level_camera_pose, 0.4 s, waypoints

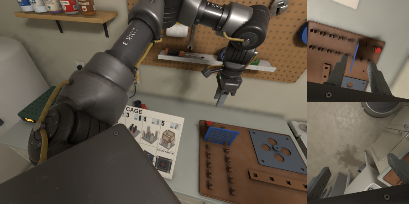R 465 344 -228, 0 100 0, -59 0 81, 110. L 263 391 426, 0 100 0, 19 0 98, 40. Base. Head 54 43. Camera 1584, 0 68 73, 100 0 0
R616586193500600500441500581110 L566598357500600500519500598040 B500500500 E500500

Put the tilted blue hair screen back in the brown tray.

L565598357500600500519500598040 B500500446 E499500
